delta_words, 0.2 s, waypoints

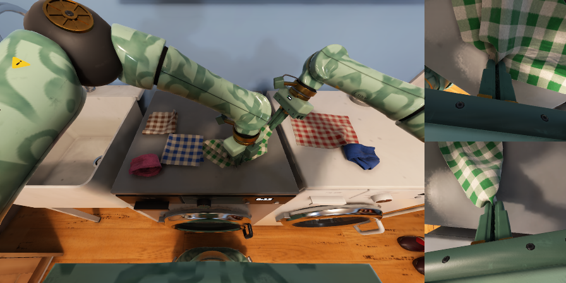R 214 359 359, -35 93 -10, -27 0 96, 3. L 89 411 245, 2 100 -1, 84 -1 54, 3. Base. Head 0 52. Camera 1296, 0 79 62, 100 0 0

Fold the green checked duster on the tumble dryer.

R right 5 up 17 near 13 cw 2 tipright 1 open 1 L left 31 up 51 away 16 cw 9 open 2 B500501500 E501500
